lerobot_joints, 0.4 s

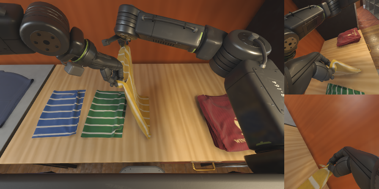R joints 92 10 -84 86 46 -70 57, 608 87 1179, 28 0 -96, 89 38 26, 0, tips 12 39 101, 18 46 105, 8 48 106, -10 41 102, -23 43 92. L joints 131 53 -114 133 107 -49 24, 370 87 1189, -15 0 -99, -59 80 9, 0, tips 14 -45 100, 18 -49 106, 4 -32 102, -11 -38 102, -23 -39 91. Torso joints 819. Base. Head 0 54. Camera 127 1 1479, 58 0 -82, 0 -100 0
{"right_j1.pos": 92.2, "right_j2.pos": 10.3, "right_j3.pos": -84.2, "right_j4.pos": 86.2, "right_j5.pos": 45.6, "right_j6.pos": -70.4, "right_j7.pos": 57.2, "right_grip.pos": 0, "right_thumb_x.pos": 12.0, "right_thumb_y.pos": 39.5, "right_thumb_z.pos": 101.5, "right_index_x.pos": 18.4, "right_index_y.pos": 45.7, "right_index_z.pos": 104.8, "right_middle_x.pos": 7.7, "right_middle_y.pos": 48.2, "right_middle_z.pos": 106.0, "right_ring_x.pos": -10.1, "right_ring_y.pos": 41.0, "right_ring_z.pos": 101.7, "right_little_x.pos": -23.4, "right_little_y.pos": 42.6, "right_little_z.pos": 92.1, "left_j1.pos": 130.7, "left_j2.pos": 53.2, "left_j3.pos": -114.5, "left_j4.pos": 132.9, "left_j5.pos": 107.1, "left_j6.pos": -49.3, "left_j7.pos": 24.3, "left_grip.pos": 0, "left_thumb_x.pos": 13.8, "left_thumb_y.pos": -44.8, "left_thumb_z.pos": 100.1, "left_index_x.pos": 17.5, "left_index_y.pos": -48.9, "left_index_z.pos": 106.2, "left_middle_x.pos": 4.1, "left_middle_y.pos": -32.2, "left_middle_z.pos": 101.7, "left_ring_x.pos": -10.8, "left_ring_y.pos": -38.5, "left_ring_z.pos": 102.4, "left_little_x.pos": -22.9, "left_little_y.pos": -39.4, "left_little_z.pos": 91.4, "t1.pos": 818.8, "forward.pos": 0.0, "left.pos": 0.0, "turn_left.pos": 0.0, "pan.pos": 0.0, "tilt.pos": 54.4}

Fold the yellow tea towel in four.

{"right_j1.pos": 99.0, "right_j2.pos": 9.7, "right_j3.pos": -82.1, "right_j4.pos": 82.8, "right_j5.pos": 51.7, "right_j6.pos": -70.2, "right_j7.pos": 51.3, "right_grip.pos": 0, "right_thumb_x.pos": 18.8, "right_thumb_y.pos": 70.9, "right_thumb_z.pos": 79.0, "right_index_x.pos": 16.2, "right_index_y.pos": 24.0, "right_index_z.pos": 92.8, "right_middle_x.pos": 4.6, "right_middle_y.pos": 34.2, "right_middle_z.pos": 98.8, "right_ring_x.pos": -10.1, "right_ring_y.pos": 41.7, "right_ring_z.pos": 102.6, "right_little_x.pos": -23.4, "right_little_y.pos": 42.6, "right_little_z.pos": 92.1, "left_j1.pos": 135.5, "left_j2.pos": 52.4, "left_j3.pos": -109.4, "left_j4.pos": 126.2, "left_j5.pos": 120.4, "left_j6.pos": -56.2, "left_j7.pos": 15.6, "left_grip.pos": 0, "left_thumb_x.pos": 19.4, "left_thumb_y.pos": -72.2, "left_thumb_z.pos": 78.2, "left_index_x.pos": 15.8, "left_index_y.pos": -22.2, "left_index_z.pos": 92.3, "left_middle_x.pos": 5.1, "left_middle_y.pos": -27.2, "left_middle_z.pos": 98.5, "left_ring_x.pos": -10.8, "left_ring_y.pos": -38.4, "left_ring_z.pos": 102.4, "left_little_x.pos": -22.8, "left_little_y.pos": -39.9, "left_little_z.pos": 91.4, "t1.pos": 819.2, "forward.pos": 0.0, "left.pos": -0.2, "turn_left.pos": 0.0, "pan.pos": -0.1, "tilt.pos": 54.4}
